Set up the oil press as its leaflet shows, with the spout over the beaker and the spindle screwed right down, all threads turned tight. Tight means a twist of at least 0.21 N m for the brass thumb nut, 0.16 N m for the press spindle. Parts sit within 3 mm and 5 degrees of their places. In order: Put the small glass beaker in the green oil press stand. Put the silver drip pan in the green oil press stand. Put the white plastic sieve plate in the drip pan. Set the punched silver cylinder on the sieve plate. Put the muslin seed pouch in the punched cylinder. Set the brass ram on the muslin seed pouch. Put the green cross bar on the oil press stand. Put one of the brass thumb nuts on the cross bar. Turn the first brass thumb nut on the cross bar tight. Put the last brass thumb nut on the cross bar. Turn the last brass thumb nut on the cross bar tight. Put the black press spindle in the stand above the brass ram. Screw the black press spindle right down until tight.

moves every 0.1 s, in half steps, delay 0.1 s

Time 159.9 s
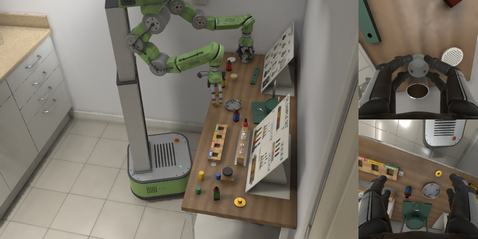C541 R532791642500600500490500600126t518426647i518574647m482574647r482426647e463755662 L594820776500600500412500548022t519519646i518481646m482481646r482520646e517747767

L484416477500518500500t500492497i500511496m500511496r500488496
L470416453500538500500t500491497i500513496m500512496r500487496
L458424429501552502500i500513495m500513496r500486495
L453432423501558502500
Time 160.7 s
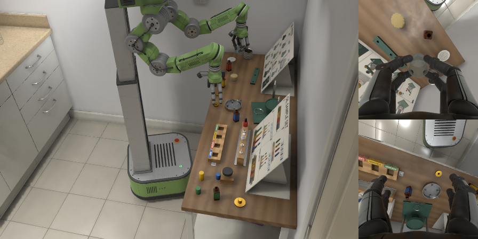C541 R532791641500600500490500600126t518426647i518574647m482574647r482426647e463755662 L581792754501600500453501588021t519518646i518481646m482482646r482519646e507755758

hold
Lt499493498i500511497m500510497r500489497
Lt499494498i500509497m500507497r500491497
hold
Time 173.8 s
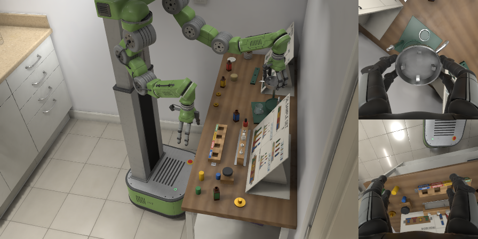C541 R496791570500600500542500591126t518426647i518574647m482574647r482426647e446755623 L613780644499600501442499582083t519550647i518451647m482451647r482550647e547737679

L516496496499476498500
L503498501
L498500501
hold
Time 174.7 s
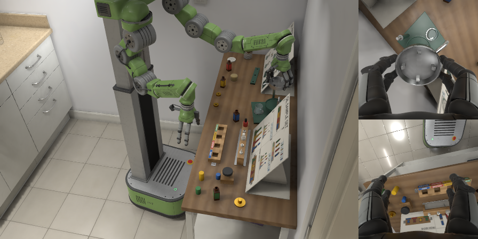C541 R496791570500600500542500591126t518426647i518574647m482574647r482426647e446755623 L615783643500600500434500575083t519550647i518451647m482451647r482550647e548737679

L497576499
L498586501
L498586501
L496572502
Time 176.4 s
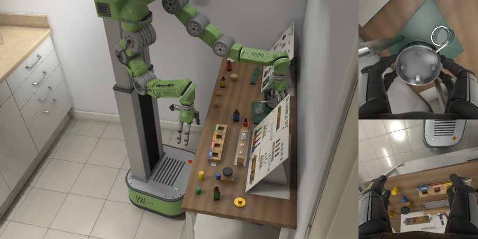C541 R496791570500600500542500591126t518426647i518574647m482574647r482426647e446755623 L615811643500600500434500575083t519550647i518451647m482451647r482550647e547742680

L498508501
L498508501
L498504501
L496502502
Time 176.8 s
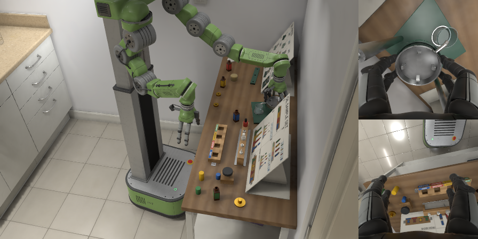C541 R496791570500600500542500591126t518426647i518574647m482574647r482426647e446755623 L615813643500600500434500576083t519550647i518451647m482451647r482550647e547741679

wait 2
Lt499488500i501521499m501521499r501478499
Lt499493502i501514501m501515501r501484501
Lt499501502i500500503m500500503r500499503
Lt500516501i500486502m500489502r500510502
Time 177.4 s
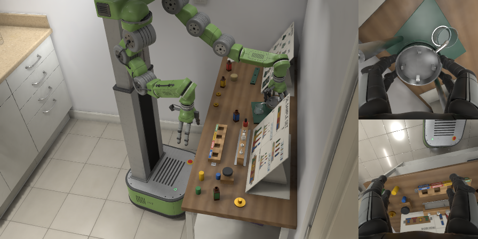C541 R496791570500600500542500591126t518426647i518574647m482574647r482426647e446755623 L615813642501600500434500576084t519551648i518451647m482451647r482550647e547741679

L497504504t500522499i500480500m500477499r500523499
hold
Li500486497m500485497
hold
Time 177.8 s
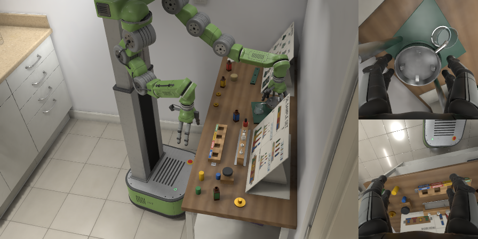C541 R496791570500600500542500591126t518426647i518574647m482574647r482426647e446755623 L615814643500600500434500576126t519573647i518431648m482428647r482572647e547741679

Lt500502500
Lm500499500r500501500
R500498500 L496494502t500495499i500503500m500503500r500497500
R512498492 L498474501t500488499i500509500m500509500r500491500
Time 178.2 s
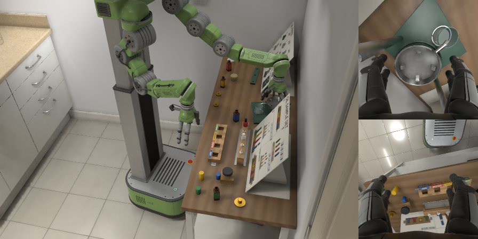C541 R496791570500600500542500591126t518426647i518574647m482574647r482426647e446755623 L615813643500600500434500576126t519573647i518427647m482426646r482573647e547742679

R524498481e521492479 L498448501i500512500m500512500r500488500e502498499
R530496476e525486474 L498418501t500490500i500511500m500512500r500489500e504494498
R530496476e527486473 L497396504t500493500i500511500m500512500r500489500e508486498
R530496476 L493382517501496502500t500494500i500511500m500512500r500489500
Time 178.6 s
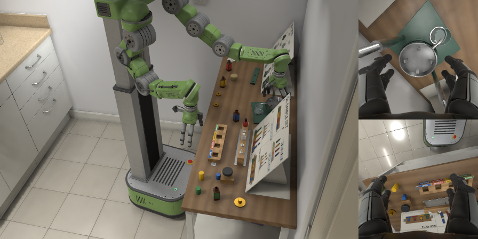C541 R501791566499600500542500591126t518426647i518574647m482574647r482426647e451752617 L615801643501600500435501576105t519561647i518439647m482439647r482561647e546742680

R530494476e527488473 L487386538501492502500t500495500i500511500m500512500r500489500e507490501
R530494476 L477426574501484502500t500495500i500511500m500512499r500489500
R528494479 L469466607499476503500t500493500i500512495m500512494r500489496
R517496489 L464492625500472504500t500492500i500512491m500512489r500489492
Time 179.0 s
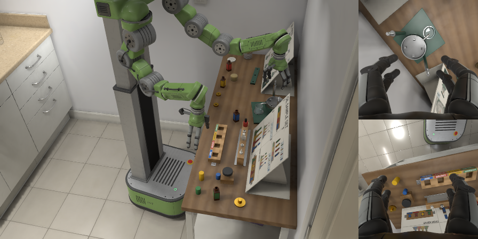C541 R508790560499600501542500591126t518426647i518574647m482574647r482426647e457750612 L612782654501600499428502570085t519554647i518452647m482454646r482548647e543746687

L463498628502472504500t500491499i500509490m500506493r500489488
L460506630504472503500t500491496m500504493r500496493
L460512630503472501500t500491493i500502496r500497495
L462520626501472502500t500494493m500502497
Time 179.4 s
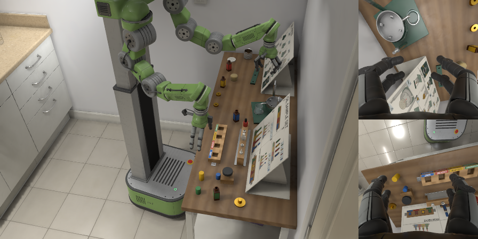C541 R510790560500600500542500591126t518426647i518574647m482574647r482426647e457750611 L604782680501600499415501553062t519542644i518464637m482464636r482536636e532748701

L466528624502470504500t500495493i500501498
L466532624502472504500t500496496i500501500m500501500
L464534625503472501500t500497501i500506498m500506499r500495498
L463534623503472501500t500501501i500500499m500499500r500500499
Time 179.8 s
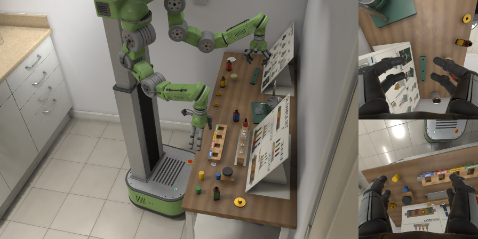C541 R510790559500600500542500591126t518426647i518574647m482574647r482426647e457750611 L596787707501600499406501535054t518535637i518465635m482466635r482534635e523754711

L461532624501472502500t500500499i500501500m500501500r500499500
L461532624501472502500t500500497i500497501m500497501r500503501
L463532623503472501500t500499497m500498500
L465532622503472501500
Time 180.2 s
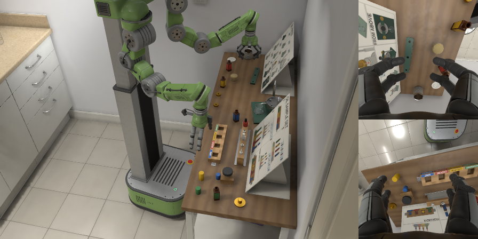C541 R510790560500600500542500591126t518426647i518574647m482574647r482426647e457750611 L588795736501600499401501512053t519535636i518466635m482466635r482534635e517759719

L465530622503472501500i500499500
L462530622503474501500
L462530622502474499500
L462532622500472500500
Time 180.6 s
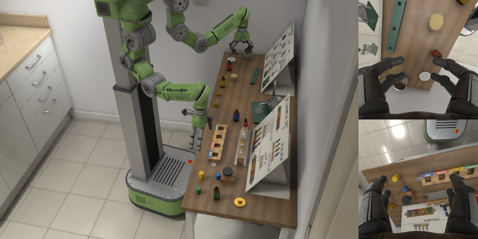C541 R510790559500600500542500591126t518426647i518574647m482574647r482426647e457750611 L581801759500600499400500494054t518535635i518465635m482465634r482535635e515762727

L465538618503472501500
L471556599503478501500
L477572574502484499500
L487570540502490499500
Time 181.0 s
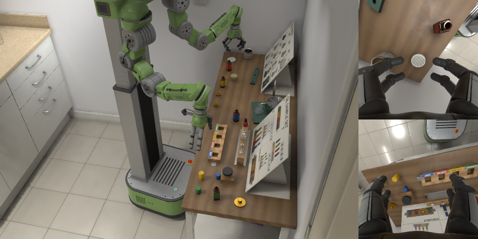C541 R510790560500600500542500591126t518426647i518574647m482574647r482426647e457750611 L574814784500600498403499475054t518535635i518465635m482465634r482535635e516763736

L493558513
L497534499
L499512498
Le496478496
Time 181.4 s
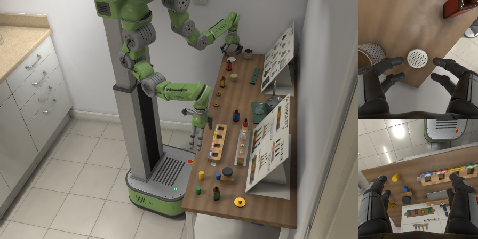C541 R510790560500600500542500591126t518426647i518574647m482574647r482426647e457750611 L573822785500600499404499474054t518535635i518465635m482465634r482535635e515765736

hold
hold
hold
R497500499 Le496478497
R495500498 L498498496
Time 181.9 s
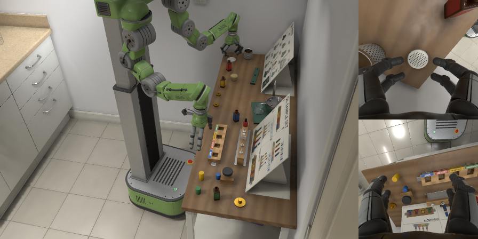C541 R510790560500600500542500591126t518426647i518574647m482574647r482426647e457750611 L573822785500600499404500474054t518535635i518465635m482465634r482535635e515765736

Le496478496
hold
Le496478497
Le496478497
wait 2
L500520500
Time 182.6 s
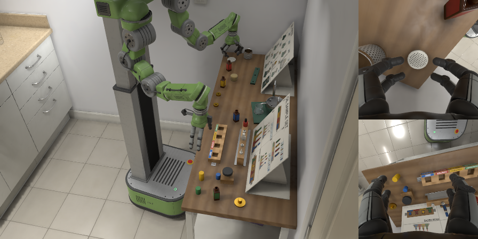C541 R509790560500600500542500591126t518426647i518574647m482574647r482426647e457750611 L573822785500600499404500474054t518535635i518465635m482465634r482535635e515765735

L500540500
L500546500
L498540501
L497526499
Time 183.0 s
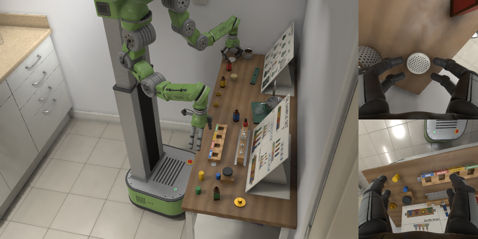C541 R509790560500600500542500591126t518426647i518574647m482574647r482426647e457750611 L574831785499600499403499474054t518535635i518465635m482465634r482535635e516765736

L497510499
hold
hold
hold
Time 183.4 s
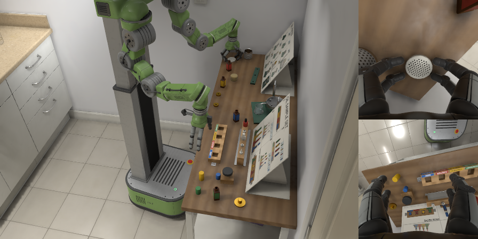C541 R509790559500600500542500591126t518426647i518574647m482574647r482426647e457750611 L574833785500600500404500474054t518535635i518465634m482465634r482535634e516765736

Lt500498497i500503496m500503496r500497496
Lt500495496i500505496m500505496r500495496
Lm500505497r500495497
Li500504499m500505499r500496499
L497496499i500505500m500505500r500495500
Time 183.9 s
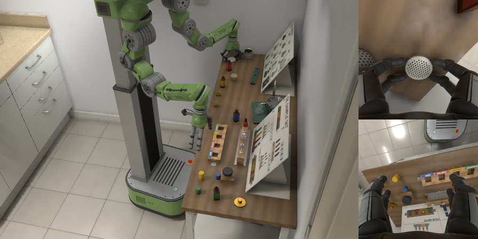C541 R510790560500600500542500591126t518426647i518574647m482574647r482426647e457750611 L574833785500600499403500474045t518530631i518470631m482470631r482530631e515765736

Lt500499500i500505500m500505500r500495500
Lt500498500i500505500m500505500r500495500
Lt500494500i500500499m500501500r500500499
L497500499t500497499i500503498m500503498r500496498
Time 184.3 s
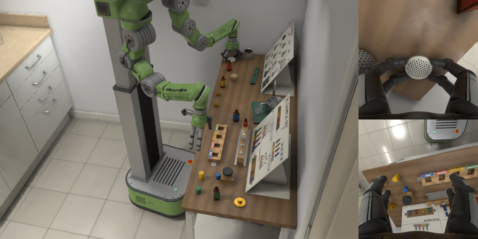C541 R509790559500600500542500591126t518426647i518574647m482574647r482426647e457750611 L574833785500600500403500474041t519529631i518471631m482472631r482528631e515765736

Lt500495498i500507497m500506497r500493497
Lt500497499i500506498m500506498r500496499
Lt500497499i500507498r500495499
L497502499m500507498
Lt500496498r500494498
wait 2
L497476499502500499500
L499450494
L507426474502506499500
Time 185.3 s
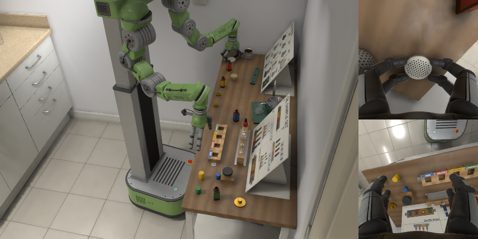C541 R510790560500600500542500591126t518426647i518574647m482574647r482426647e457750611 L574828785500600500403501474041t519529631i518471631m482472631r482528631e515765735

L513416445500512500500
L520416419500520500500
L525426398499524503500
L531438386499526503500
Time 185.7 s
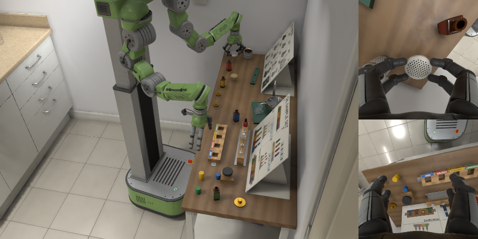C541 R509790559500600500542500591126t518426647i518574647m482574647r482426647e457750611 L578811769501600501401501487041t519529631i518472631m482472631r482528631e514765728

L532446381498526501500
L533454378498528501500
L533460378498528501500
L534464376498528501500
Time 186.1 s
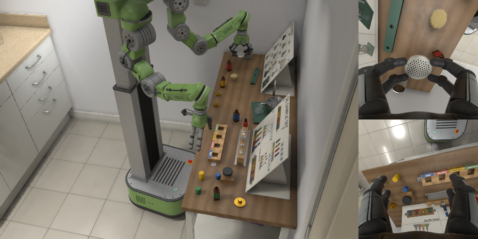C541 R510790559500600500542500591126t518426647i518574647m482574647r482426647e457750611 L585802747500600502400500504041t519529631i518472631m482472631r482528631e516763721

L533466374498528501500
L533466374498528501500
L532464375498530501500
L532464377497530499500
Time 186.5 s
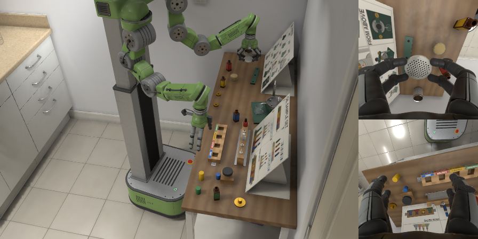C541 R509790559500600500542500591126t518426647i518574647m482574647r482426647e457750611 L593794717500600502404499527041t519529631i518472631m482472631r482528631e521759713

L532464377497528499500
L532464377497528499500
L532464377498528501500
L534466376498528501500
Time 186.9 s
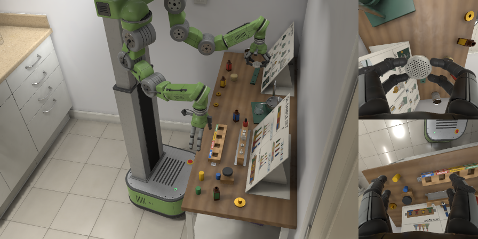C541 R509790559500600500542500591126t518426647i518574647m482574647r482426647e457750611 L600788693500600501411499545041t519529631i518472631m482472631r482528631e530752703

L532468377497528499500
L532476377497530499500
L534484376499530498500
L533490378499528498500
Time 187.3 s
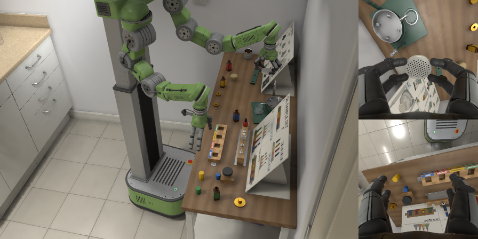C541 R509790559500600500542500591126t518426647i518574647m482574647r482426647e457750611 L609782663499600502424498565041t519529631i518472631m482472631r482528631e542745690

L531498386496526497500
L523508411496520497500
L515516441496514497500m500507497r500495499
L506512472
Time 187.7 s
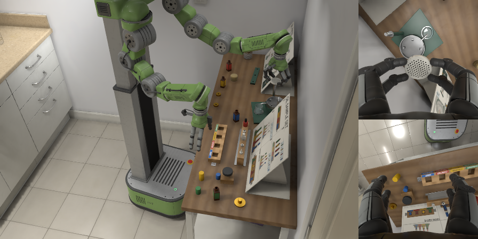C541 R509790559500600500542500591126t518426647i518574647m482574647r482426647e457750611 L614784645499600502434498575041t519529631i518472631m482472631r482528631e548737679

L502506495
Li500506498m500506497
Li500505499m500505498r500496500
hold
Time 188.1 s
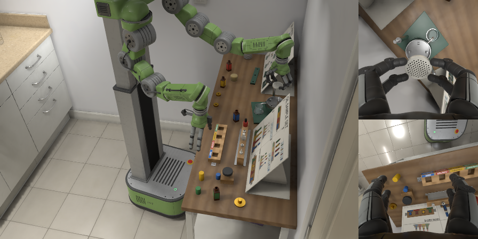C541 R509790559500600500542500591126t518426647i518574647m482574647r482426647e457750611 L615785642500600500435500576041t519529631i518472631m482473631r482528631e548737679

Lt500497498r500496499
hold
L496498502
L496502502
